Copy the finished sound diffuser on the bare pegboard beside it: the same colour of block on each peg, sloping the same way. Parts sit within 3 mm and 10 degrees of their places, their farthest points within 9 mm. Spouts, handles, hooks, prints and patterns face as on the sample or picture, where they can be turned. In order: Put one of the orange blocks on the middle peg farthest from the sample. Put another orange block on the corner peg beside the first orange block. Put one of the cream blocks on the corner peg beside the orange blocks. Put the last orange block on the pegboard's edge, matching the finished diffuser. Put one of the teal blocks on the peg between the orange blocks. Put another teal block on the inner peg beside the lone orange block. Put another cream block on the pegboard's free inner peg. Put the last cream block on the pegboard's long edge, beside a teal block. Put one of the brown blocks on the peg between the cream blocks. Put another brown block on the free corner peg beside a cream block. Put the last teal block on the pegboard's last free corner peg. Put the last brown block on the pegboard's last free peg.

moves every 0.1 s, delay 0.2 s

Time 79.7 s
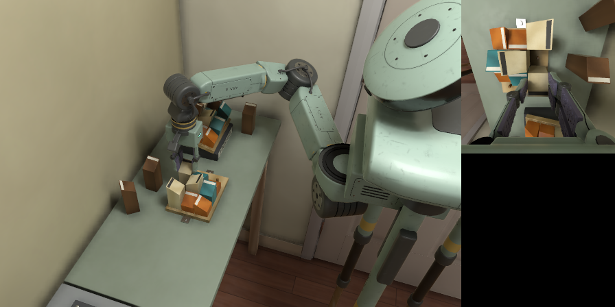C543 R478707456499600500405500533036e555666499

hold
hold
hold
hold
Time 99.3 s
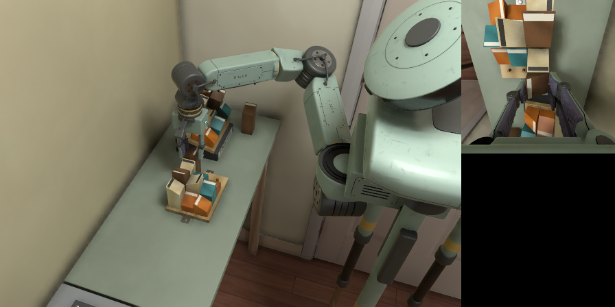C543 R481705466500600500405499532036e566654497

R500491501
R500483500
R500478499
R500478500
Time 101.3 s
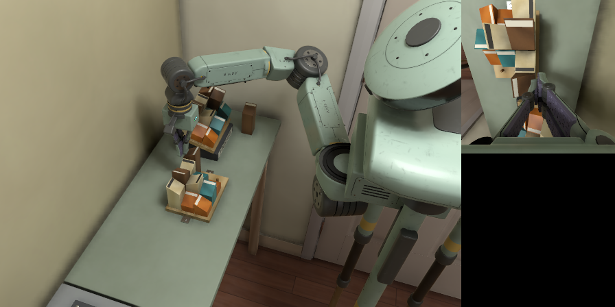C543 R475703467500600500405500532000e559654496

R500507501
R500502501
R500498501
R500494500e502494497
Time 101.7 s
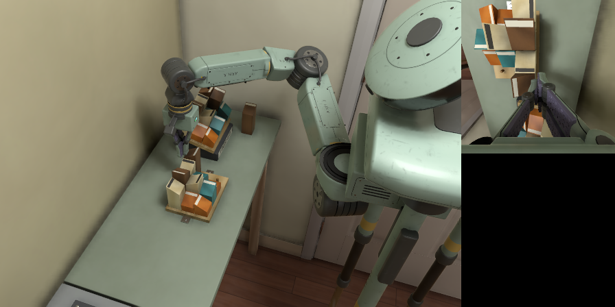C543 R475703467500600500405500532000e559654496

R500494500
R500497500
hold
hold
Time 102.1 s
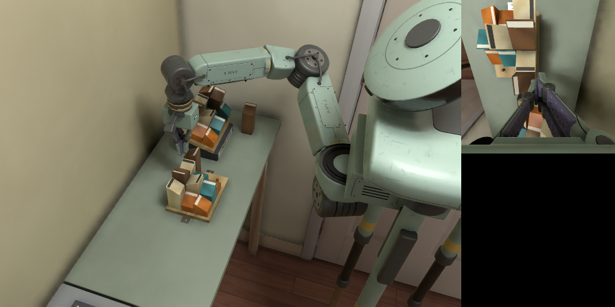C543 R475701467500600500405500532000e560653495

R500498500
R500496501
R500489504
R501482510500501500500
R501473520
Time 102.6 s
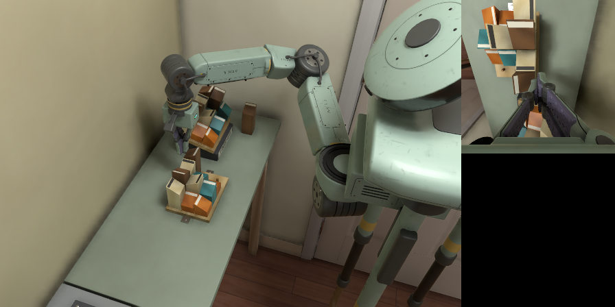C543 R475700468500600500405500532000e560652495

R501466530500501500500
R501463541500501500500
R501463550500501500540
R502465558500502500540
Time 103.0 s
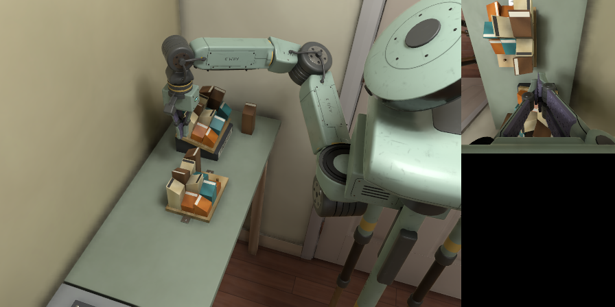C543 R475688478500600500406500534000e562648494

R502472560501502500540
R502481561501502500540
R501490561501501500539
R501499562501501500500
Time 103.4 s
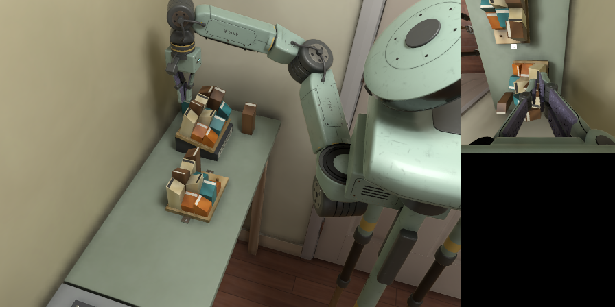C543 R476674502500600499407500536012e559647493

R501508561501502500500
R499523555502502501500
R496536549503501502500
R493546540503501503500
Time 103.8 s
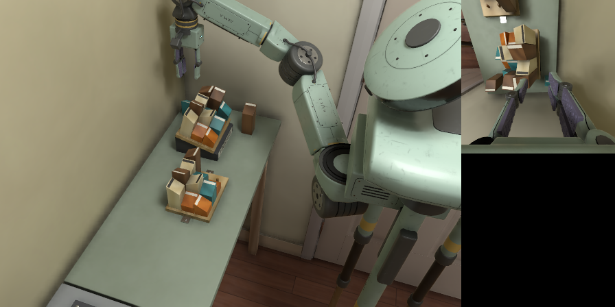C543 R477676530499600499408500538047e552651493

R491549529503501504500
R491548518503500504500
R493545510502500503500
R496532504
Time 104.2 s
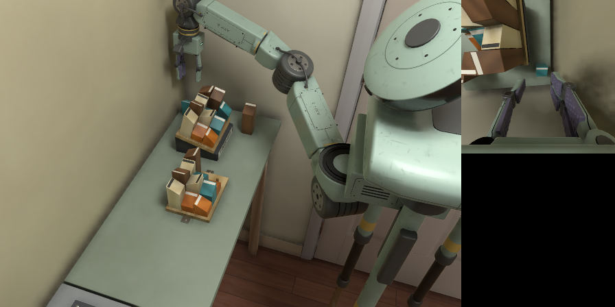C543 R474695543495600502408494539047e552661497

R498518501501500501500
R500507500
hold
hold
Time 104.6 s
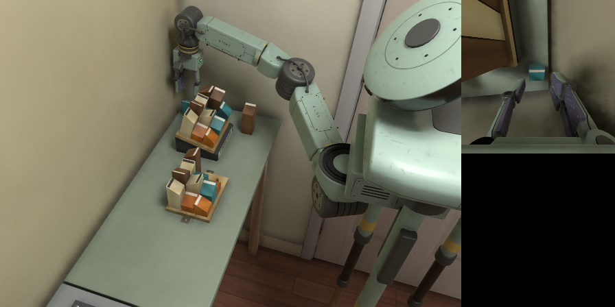C543 R473705544493600503408493539047e554665499

hold
R499502499
R499505499
R500513500
R500520500
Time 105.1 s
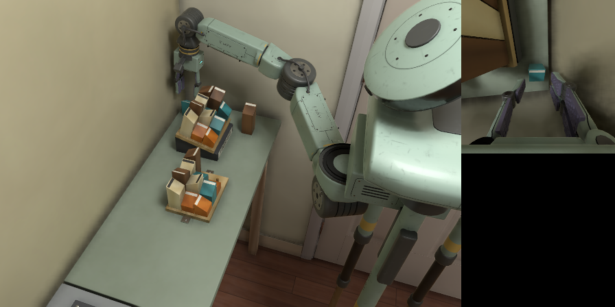C543 R473706544493600503408492539047e555666499

R500524500
R500523499
R500516500
R500509500
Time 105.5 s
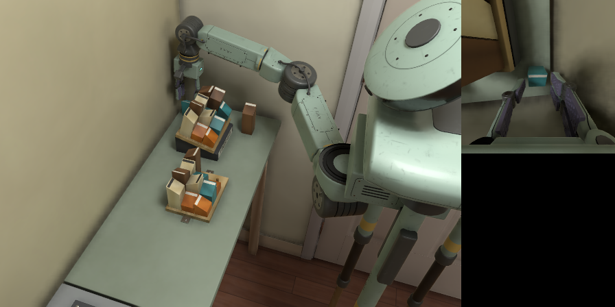C543 R473714544493600503408492539047e557670501

hold
hold
R500500500500500500460
R500500500500500500460
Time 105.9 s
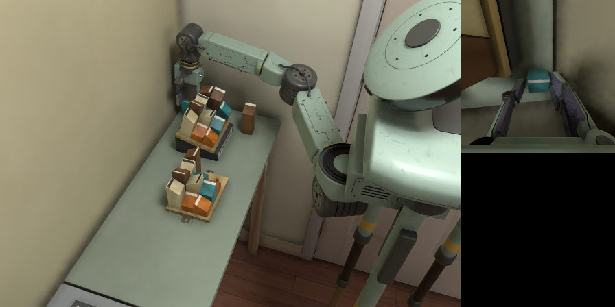C543 R473717544493600503408492539047e557671501

R500500500500500500460
R500500500500500500460
hold
hold
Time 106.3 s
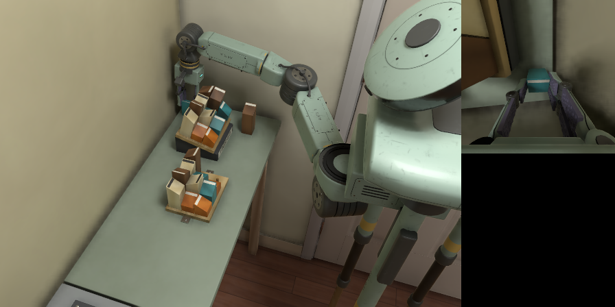C543 R473717544493600503408492539037e557671501

hold
hold
hold
Re501507501
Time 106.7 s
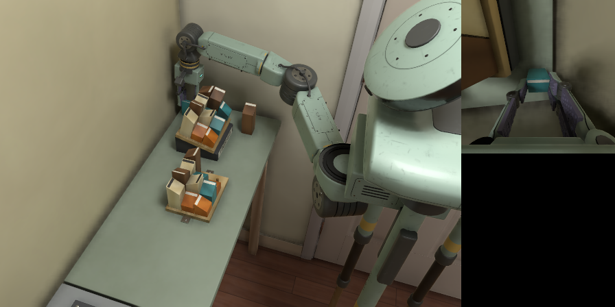C543 R473717544493600503408492539036e557671501

Re500513502
R500499500
R500494500e498504500
R501485500
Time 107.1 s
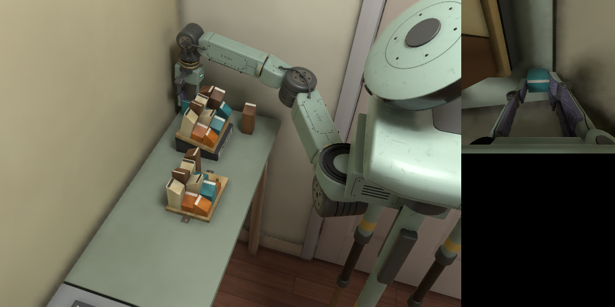C543 R473717544493600503408492539036e557674502

R504472498499500499500
R508459497499500497500
R510452495498500495500
R510451495498500495500
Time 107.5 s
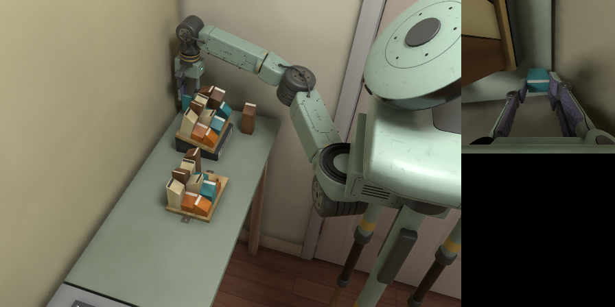C543 R476703543496600502408495539036e555670501

R508452494498502496500
R507451492499504498500
R509451487500507499500
R513456480500511500500
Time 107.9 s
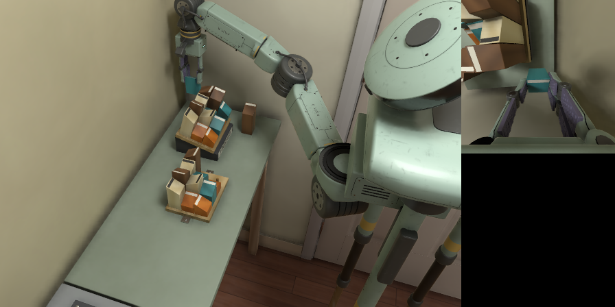C543 R479683540500600500410500543036e549658496

R517464472500517500500
R520477464500521500500e534483500
R522489456499524500500e543487501
R524498451499527500500e542495503
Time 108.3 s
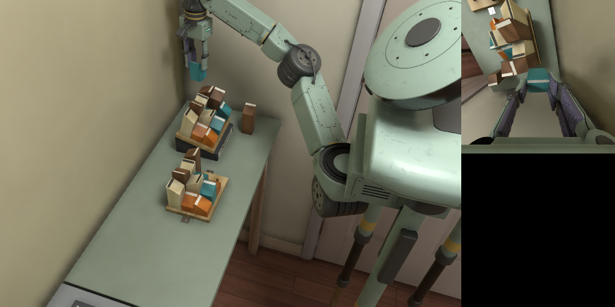C543 R485670529500600501421499561036e558649494

R524503446499530500500e538504505
R521507443498531500500e531509505
R518514442498531500500e527507503
R517522441498532499500e524509503
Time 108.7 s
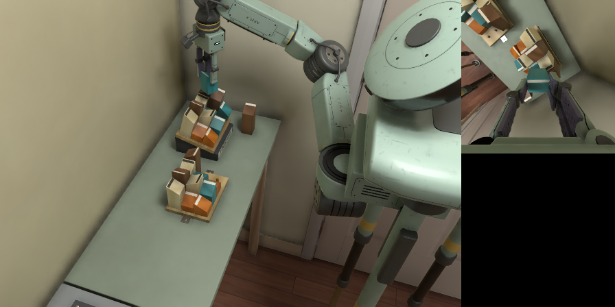C543 R495671504499600501458498591036e575649495

R514529442498531500500e521507502
R511536443498529500500e516507502
R508539445498527500500e510505501
R505540451498525500500e506502500
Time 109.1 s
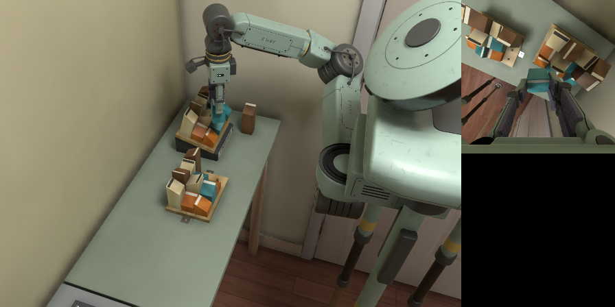C543 R500682482500600501495499600036e584652496

R503539458499521500500e503500500
R502535468499516500500e501500500
R501530476499512501500
R500520485499508501500
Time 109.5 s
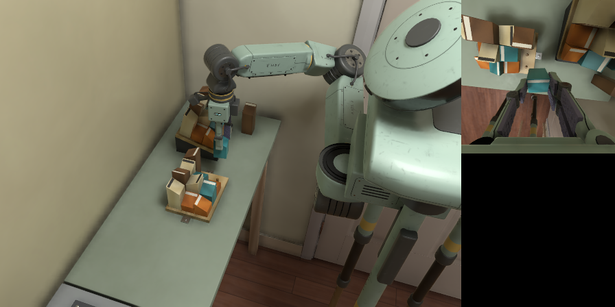C543 R502699464501600501527499596036e585651495

R500512492e497507504
R500505497e496510505
R500502499e497507503
hold
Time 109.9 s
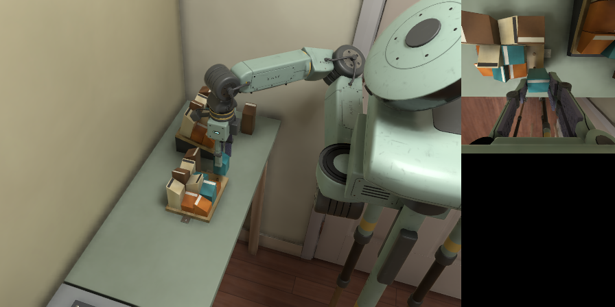C543 R502703461500600500532500595036e584654497

hold
hold
R497504498501501499500
R494508496503501499500
R493512496504501499500
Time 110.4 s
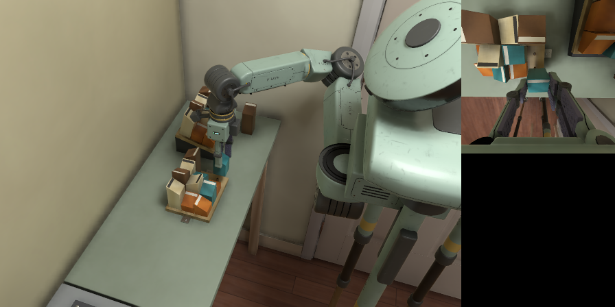C543 R502704461500600500532500595036e583654497

R494514497503501499500e486508505
R497516499e489521510
R498517500e493521509
R500517500
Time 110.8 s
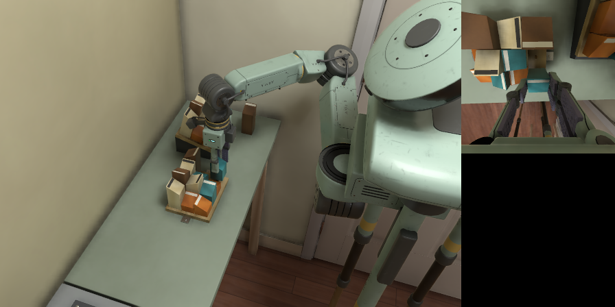C543 R499710459502600505534495594036e577657498

R501517500
R500517500
R500514500
R500510500
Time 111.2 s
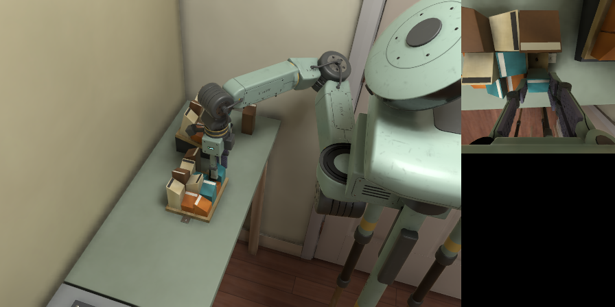C543 R499714459501600505533495594037e577660500

R500504500
R500500500
R500497500
R500496500
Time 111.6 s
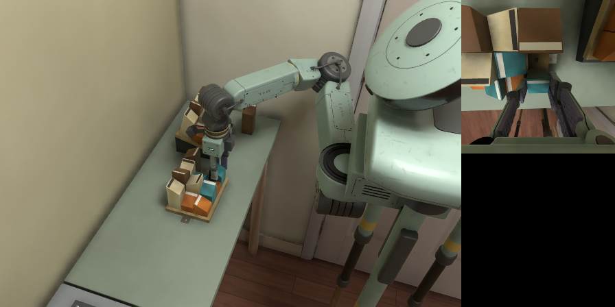C543 R499715459501600504534495594036e577660500

hold
hold
hold
R500499500500500500510
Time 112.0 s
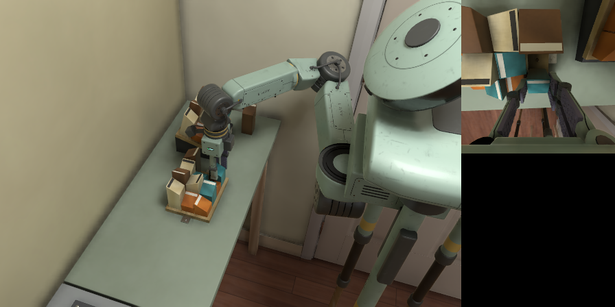C543 R499714459502600505534495594036e577660500

R500498500500500500508
R500492500
R500485500
R500480500
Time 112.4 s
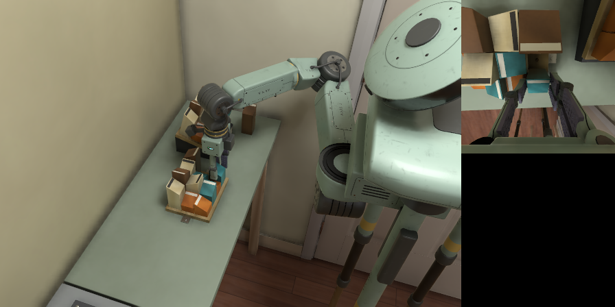C543 R499713459502600505534495594044e577659499

R500480500
R501488499497500501500
R503496498495500502460
R507500496496499501460
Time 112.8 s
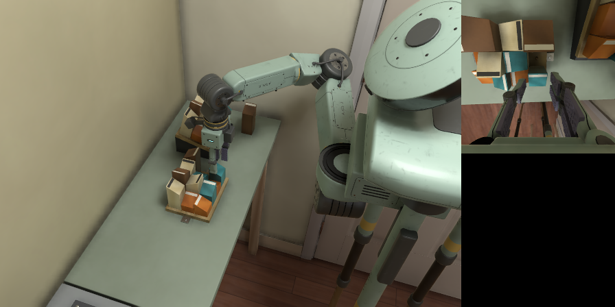C543 R499705459501600503534497594044e578657498

R511501494499499500460
R512501493500500500462
R512500494500500500500
R509500495
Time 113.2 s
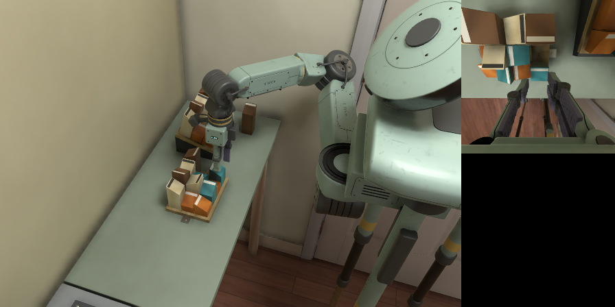C543 R502705457500600500533500594026e582658499

R505501497
R502506499
R501511500
R500513500
